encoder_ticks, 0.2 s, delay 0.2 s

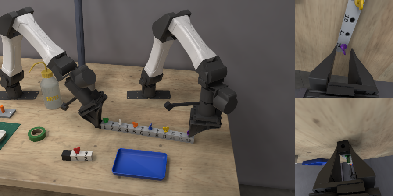R joints 58 21 109 14 80 -14, 278 93 20, 15 59 -79, -97 24 0, 25. L joints -31 21 98 61 90 50, 360 442 44, 1 0 -100, -99 16 -1, 32. Camera 1117 256 710, -82 3 -57, 3 100 1
2712,2283,3292,2204,2954,1888,25,1693,2284,3159,2747,3069,2613,32

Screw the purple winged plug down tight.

2712,2283,3292,2204,2954,1888,14,1677,2238,3218,2737,3069,2924,32
